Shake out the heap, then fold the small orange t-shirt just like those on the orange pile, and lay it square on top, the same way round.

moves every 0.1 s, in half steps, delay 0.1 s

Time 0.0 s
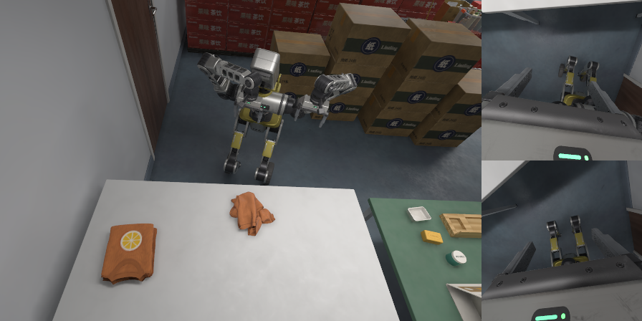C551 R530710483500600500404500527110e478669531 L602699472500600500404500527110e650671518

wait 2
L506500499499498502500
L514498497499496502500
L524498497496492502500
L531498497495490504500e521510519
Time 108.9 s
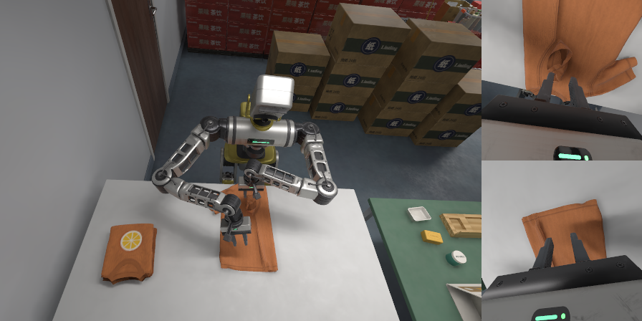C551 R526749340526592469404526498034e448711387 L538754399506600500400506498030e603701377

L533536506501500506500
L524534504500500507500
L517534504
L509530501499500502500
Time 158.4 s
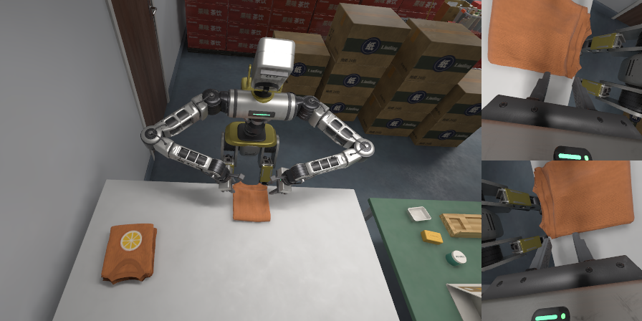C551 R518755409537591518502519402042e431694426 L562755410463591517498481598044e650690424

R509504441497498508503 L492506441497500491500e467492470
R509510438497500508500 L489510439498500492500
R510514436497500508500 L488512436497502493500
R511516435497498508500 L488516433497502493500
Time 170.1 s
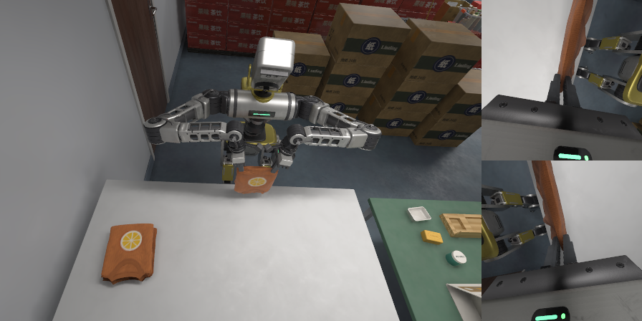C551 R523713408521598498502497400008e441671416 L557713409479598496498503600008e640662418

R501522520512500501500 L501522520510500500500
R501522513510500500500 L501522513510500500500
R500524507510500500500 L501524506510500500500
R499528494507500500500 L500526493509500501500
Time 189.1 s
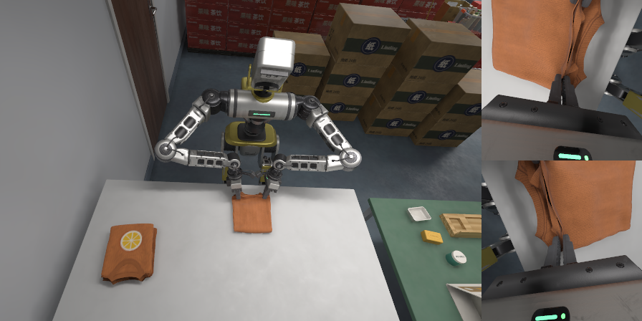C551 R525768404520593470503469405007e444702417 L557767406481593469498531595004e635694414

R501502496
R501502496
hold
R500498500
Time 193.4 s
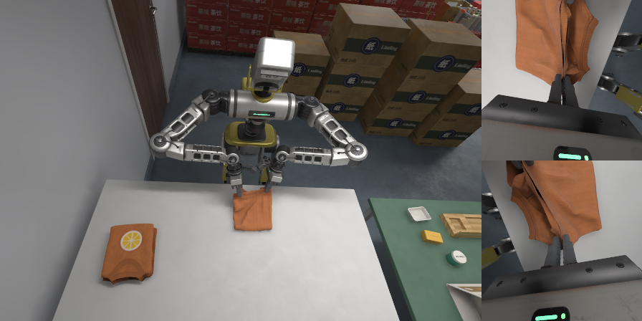C551 R525753400524592470502468405007e440694417 L557752407482594471498529596004e636684413

R500516507507498493500 L501518513500500500500
R499520509508498491500 L501524513496500499500
R498524510510498492500 L500526514
R499524509510498492500 L499528512497500501500
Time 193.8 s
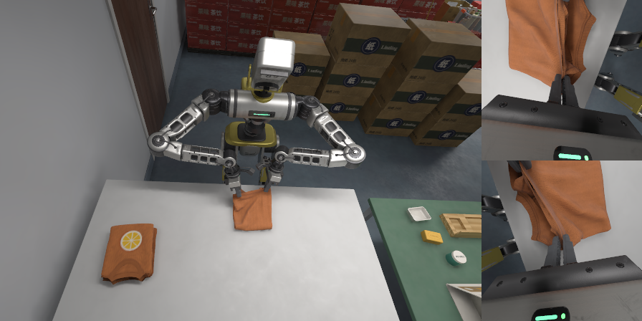C551 R525757401529593476502474403007e438695419 L557757410482594471498529596004e636687413

R500522507510498492500 L500528510497500501500
R499522504509498494500 L500528507497502501500
R499520502507500493500 L500526507497502501500
R497520501508500491500 L501526506497500501500
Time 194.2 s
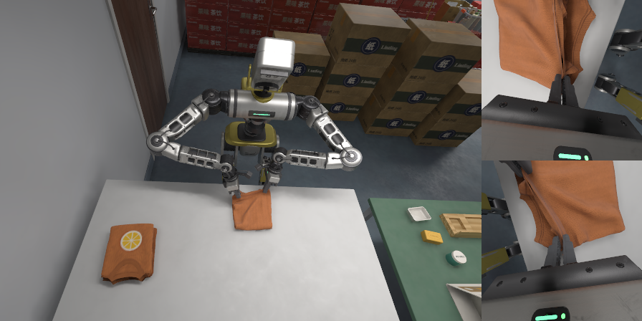C551 R525762403534592483502481402007e436697422 L557763412481593469499531595004e635692413

R497518501510500492500 L499524504496500499500
R499516502510498492500 L501522503
R500512500509498494500 L502516501498500499500
R500506500505500496500 L502508501
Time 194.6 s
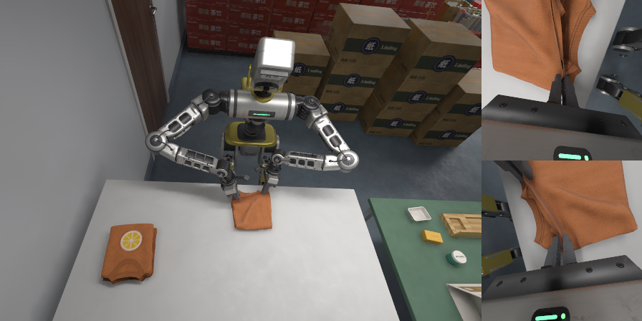C551 R525765403540591490502488401007e434698424 L556768412481592467499534594004e634696414

hold
L500500500
hold
L500500500500500500510
L501500503499498502506
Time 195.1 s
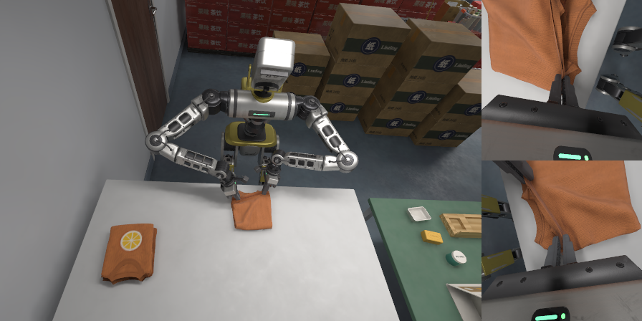C551 R525766403541591491502490401007e434699424 L557768412482592467499534594004e634697414

L501500506497498501506
L500500507498500499500
L499500509500500500519
L499500512
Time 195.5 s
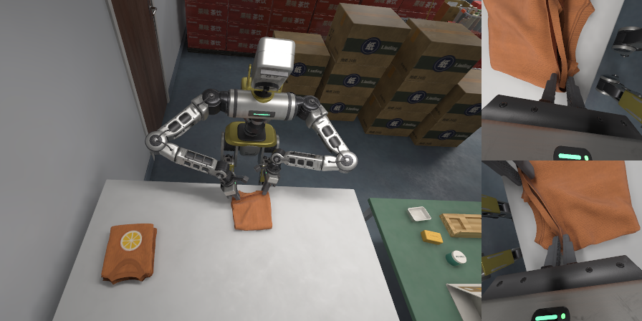C551 R525766403541591491502490401007e434699424 L557768414482592465498535594030e634698414

L501500513
L499498516502500501500
L497498518504502501500
L499498516504502501500e498498499
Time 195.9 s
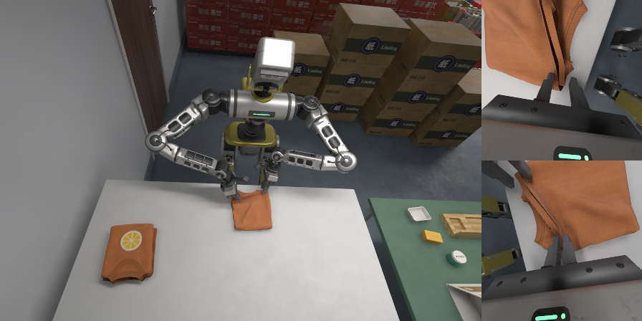C551 R525766403541591491502490401007e434699424 L556768417481592466497534594031e633699414

L498494513505500503496e503494499
L495486507504502508500e509488504
L492480502503504509497
L488474496502504511500
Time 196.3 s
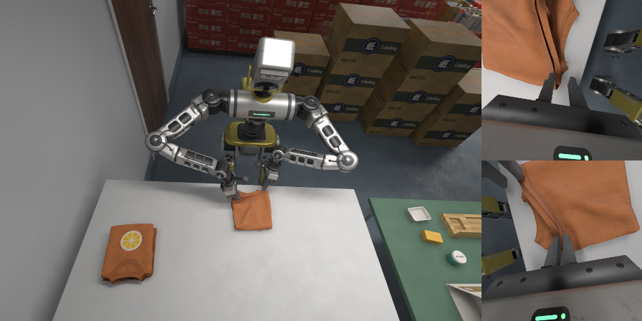C551 R525766403541591491502490401007e434699424 L556766419477592470498531595023e634698414

L482470495504504512497
L479472492504504512500
L476478493502504511495
L472490491501504513500
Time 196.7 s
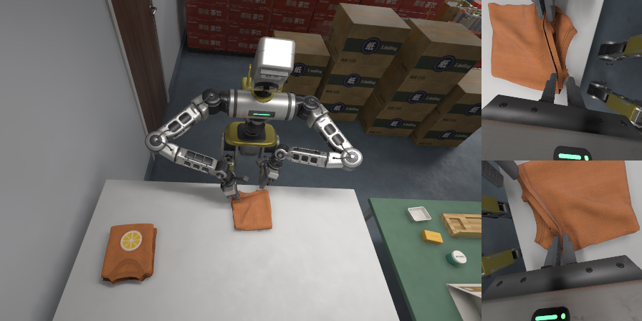C551 R525766403541591491502490401007e434699424 L552760418468591472498528596015e637695415

L468500490501504516495
L461506490501504516500
L456506489500504514497
L455508488500504514500
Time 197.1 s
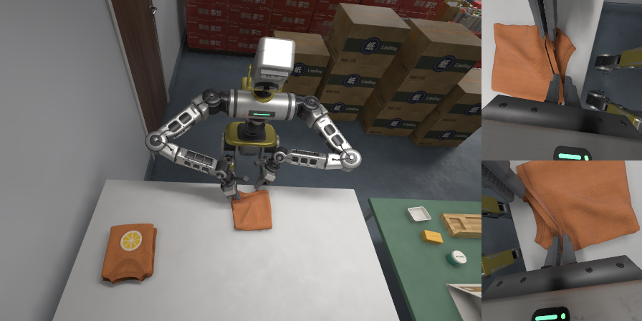C551 R525766403541591491502490401007e434699424 L544760416458587474498527596005e636696415

L458510488501504516495
L461510490503504514500
L467512492501504513500
L473514493499502512500e491514499
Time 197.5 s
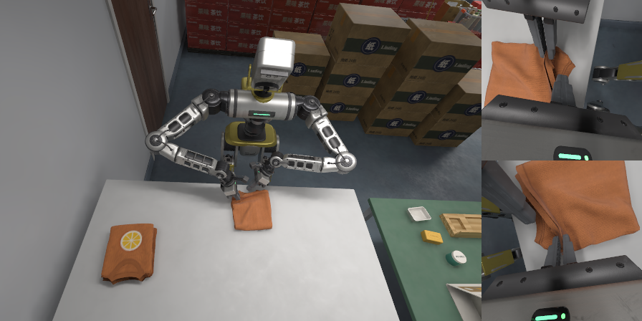C551 R525766403541591491502490401007e434699424 L535762413448582476498526596000e633700414

L479518492502502508500e491512499
L480520494503502507500e492516502
L483522496503502507500e492518504
L488522496501502506500
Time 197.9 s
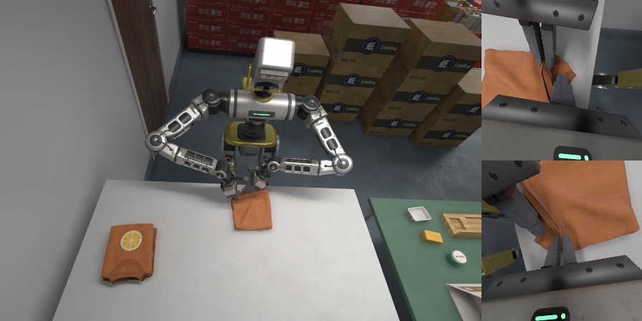C551 R525766403541591491502490401007e434699424 L530766412443579478498525597000e631704414

L492518497501502506500
L497510498
hold
hold
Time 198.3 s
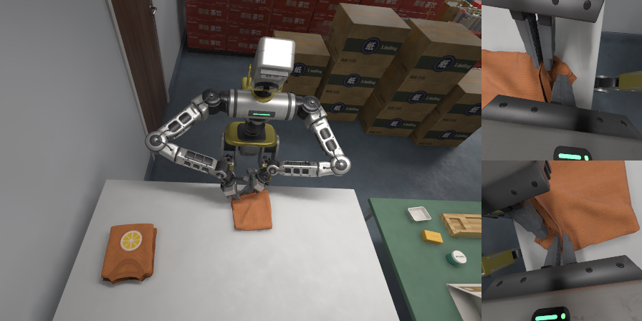C551 R525766403541591491502490401007e434699424 L529769411440577479498525597000e631707415

L499504502
L497508501
L497508501
L499508502
hold
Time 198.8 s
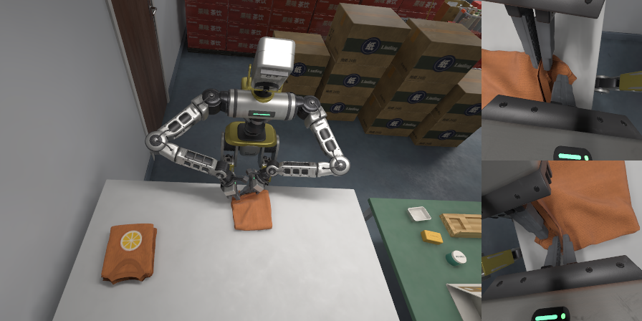C551 R525766403541591491502490401007e434699424 L528771411440577479498525597000e630708415

hold
hold
L500502500
hold
L500504500
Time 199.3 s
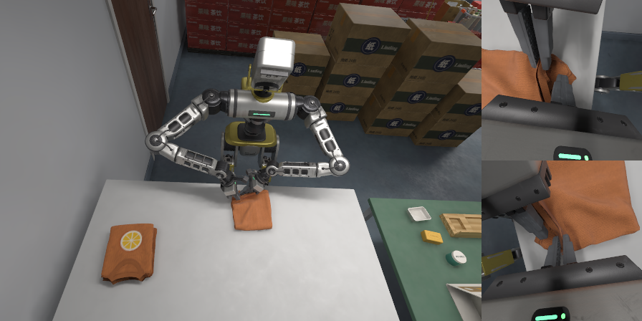C551 R525766403541591491502490401007e434699424 L528771411440577479498525597000e630708416

L500504500
hold
L500502500
L500504500
L500506500
hold
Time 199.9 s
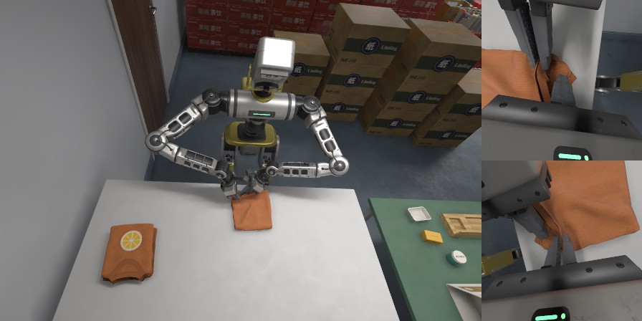C551 R525766403541591491502490401007e434699424 L528772411440577479498525597000e630709416

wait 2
R497498498
R495494497
R495490494
R495490494
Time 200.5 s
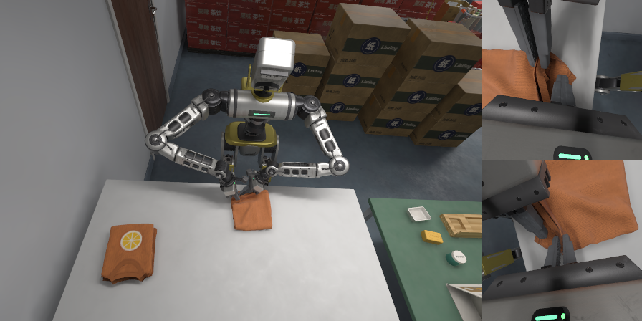C551 R524765402541591491502490401007e434698425 L528772411440577479498525597000e630709416

R495492494
R495492494
R495492494
R495492494
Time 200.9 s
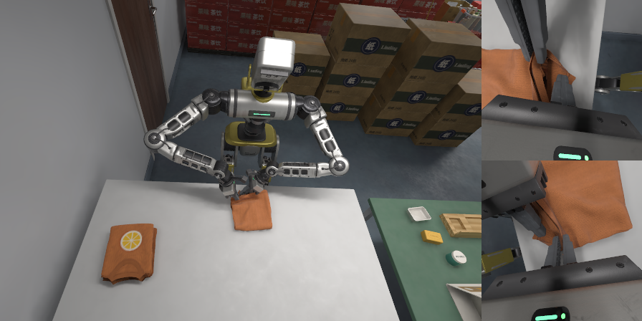C551 R523763401541591491502490401007e433697425 L528772411440577479498525597000e630709416

R495492494
R495492494
R495492494
R495490494
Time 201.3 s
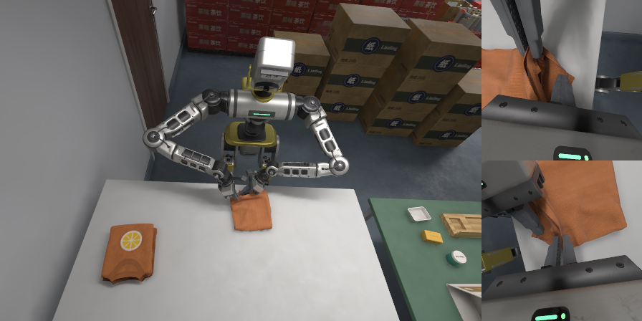C551 R522762400541591491502490401007e432696425 L528772411440577479498525597000e630709416

R495490494
R493492495
R495494497
hold
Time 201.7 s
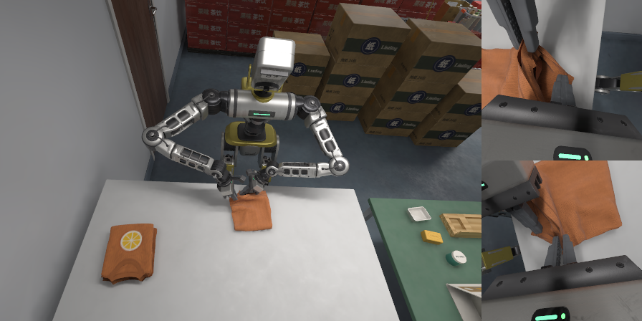C551 R521760399541591491502490401007e431695426 L528772411440577479498525597000e630709416

R499500497
hold
R500500500
hold
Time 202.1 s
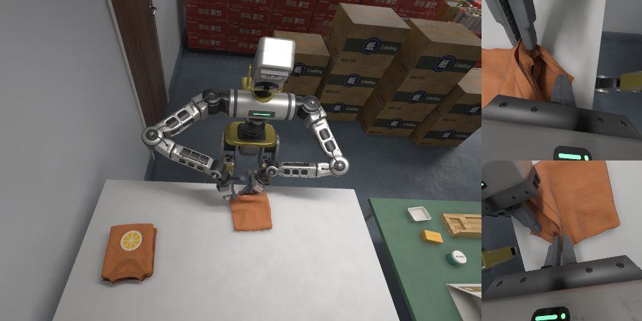C551 R520759398541591491502490401007e431694426 L528772411440577479498525597000e630709416

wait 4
R499496497
R499492494
R498490492
R498490492500500500495
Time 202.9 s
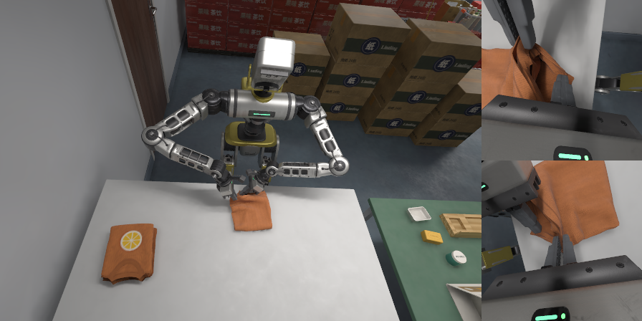C551 R520758398541591491502490401007e431694426 L528772411440577479498525597000e630709416

R499490494
R499492494
R500492493
R500490493
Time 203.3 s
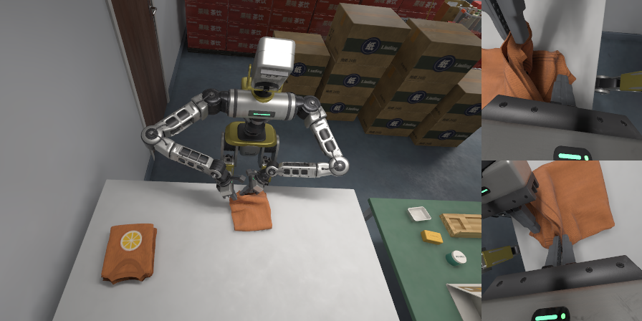C551 R520756397541591491502490401005e431693426 L528772411440577479498525597000e630709416

R500490493
R499492494
R499492494
R499494494
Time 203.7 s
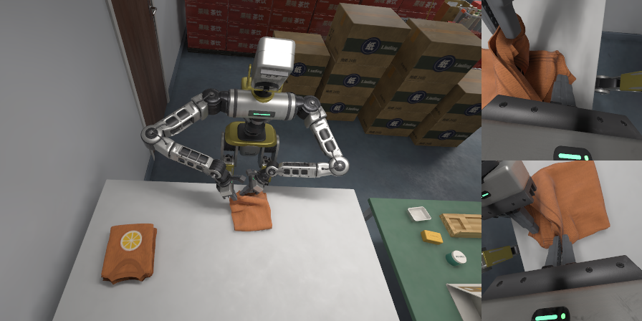C551 R520754395541591491502490401005e431692425 L528772411440577479498525597000e630709416

R499496497
hold
R500500500
hold
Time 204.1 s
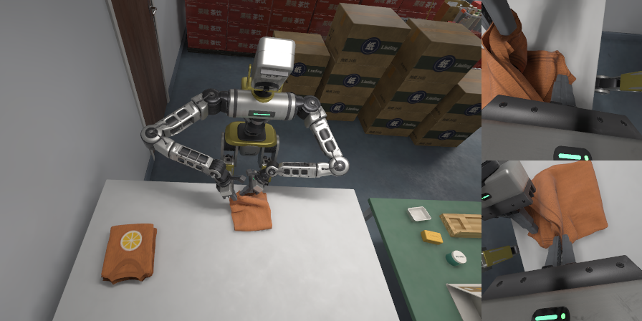C551 R520753395541591491502490401005e431692425 L528772411440577479498525597000e630709416

hold
R499506502
R498514506
R497522508498500499500
R497526508497498501500e495502504
R498528510497498501500
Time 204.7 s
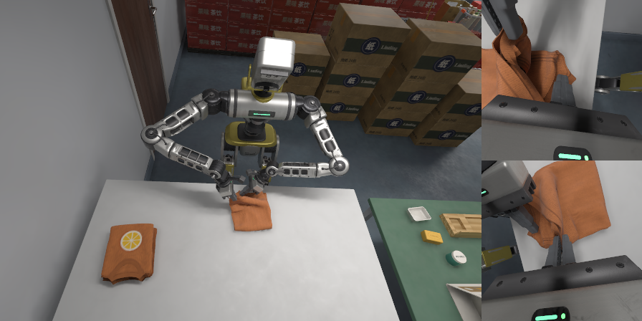C551 R520756396541591491502489401005e431693426 L528772411440577479498525597000e630709416

R498528510497500501500
R496528512 L500506500501498498500
R496524512498500499500
R498522510496500499500
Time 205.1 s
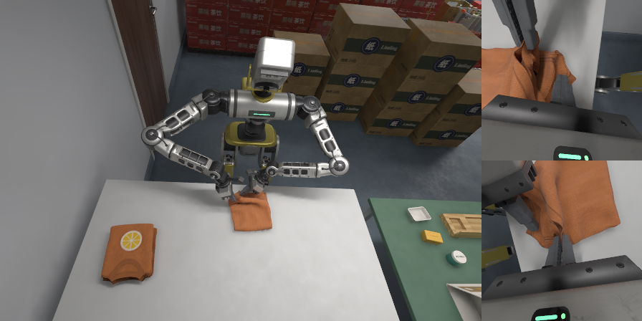C551 R519762398541591489502487401005e431695427 L528772411440577479498525597000e630709416

R498522510
R498522510497500501500
R499520509 L500508500
R498516510497500501500
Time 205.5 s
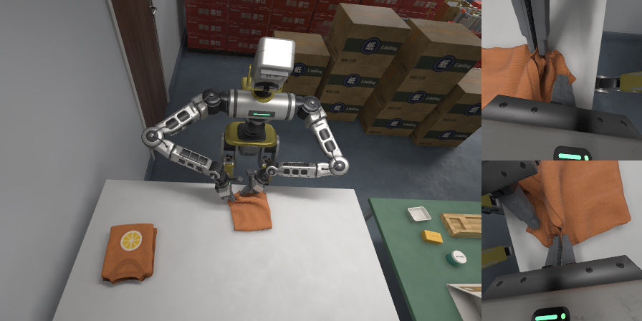C551 R519767400541590487502485401005e430697428 L528772411440577479497525597000e630709416

R498512510496500499500
R498508510
R496506512497500501500
R497504515
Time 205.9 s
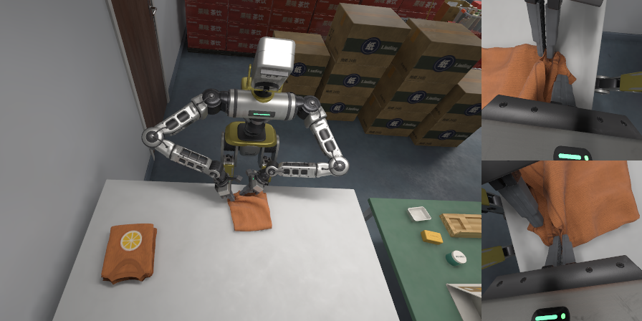C551 R518769403541590485502483402005e429699430 L528772411440577479497525597000e630709416

R497504518 L500506500
R496504517498500499500
R496502517
R497502515497500501500
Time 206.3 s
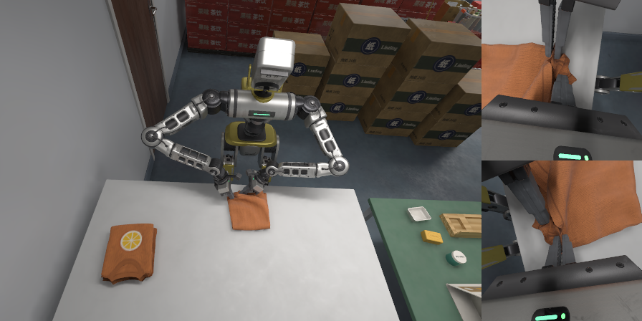C551 R517770406541590484502481402005e428700432 L528772411440577479497525597000e630709416

R499502516
R501500516497500501500
R503496514496500499500
R503492514496500499500
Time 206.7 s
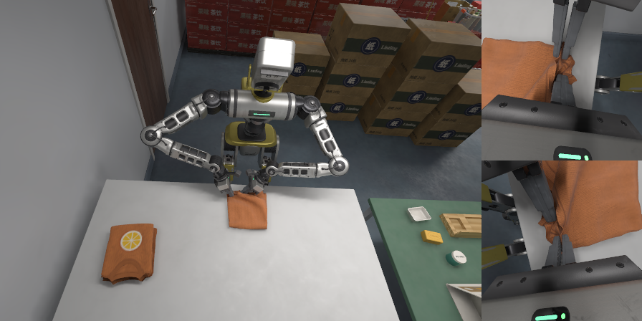C551 R517770409541589482502479402005e427700434 L528772411440577479497525597000e630709416

R502492511496500499500
R503494507497500501500
hold
hold
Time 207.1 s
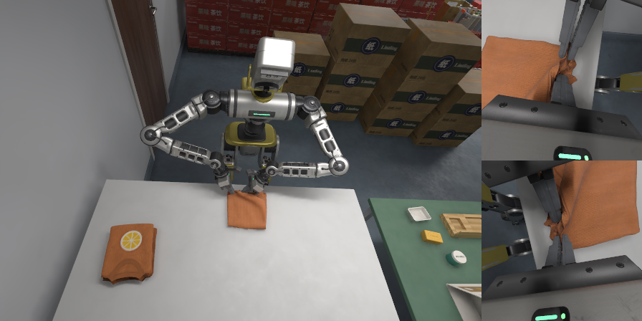C551 R518769412541589479502476403005e426701435 L528772411440577479497525597000e630709416

hold
hold
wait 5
L506490502
L514480505501500496500
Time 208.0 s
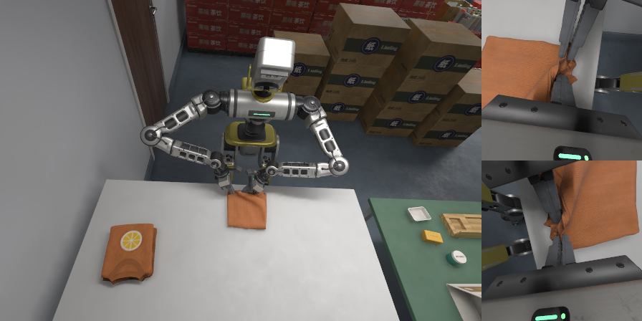C551 R518769412541589479502476403005e426701435 L528772412440577479497524597000e630709416

L517472507501500496500
L520470506500500493510
L525470505501498488508
L528472505504496483513
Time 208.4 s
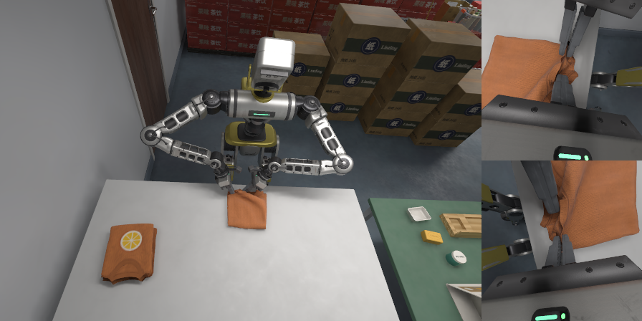C551 R518768412541589479502476403005e426701435 L532766413444580479498524597008e632705415

L533474506504496481500
L537476503504496481510
L538482502504496481500
L535488502504496481507
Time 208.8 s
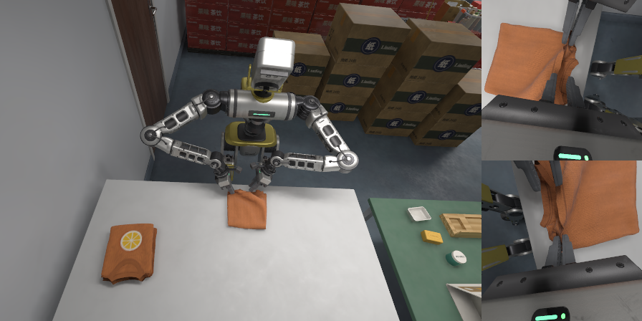C551 R518769412541589479502476403005e426701435 L540760414456588480498522598020e633697413

L532494500501496481500
L531500497501496481508e496478492
L532506493500496483500e493476493
L530508492500496483507e495482494
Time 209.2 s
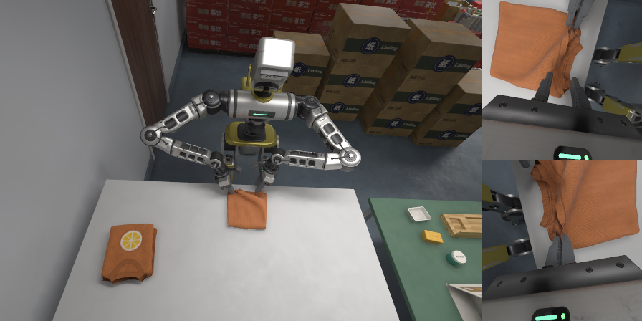C551 R518769412541589479502476403005e426701435 L547759414469593480498521598035e633691412

L525506493501496484500
L519506494501498484500
L511504495500498490500
hold
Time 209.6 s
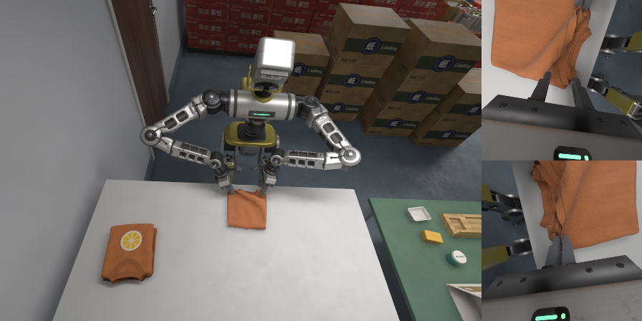C551 R518769412541589479502476403005e426701435 L552761412481596480499520598042e631688411

hold
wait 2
L499502502
hold
hold
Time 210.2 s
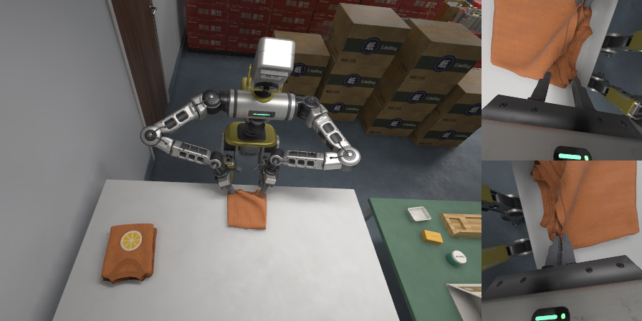C551 R518769412541589479502476403005e426701435 L552761412481596479498521598042e630688410

hold
L499506504500488500503
L498514506501474498505
L497518508499468497500
L497520508499468497500
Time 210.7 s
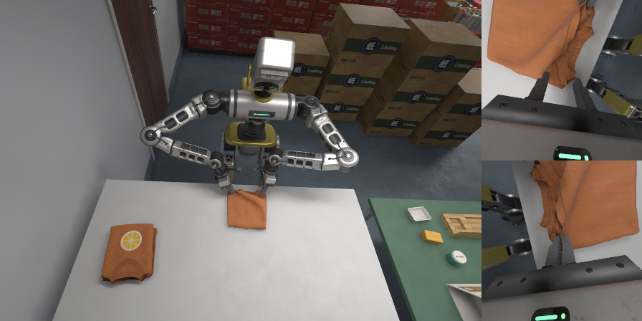C551 R518769412541589479502476403005e426701435 L552763413484596478489520597047e629691410

L498520506501470498500
L499520504500472500500
L499518502498482499500
L500518500500494500503
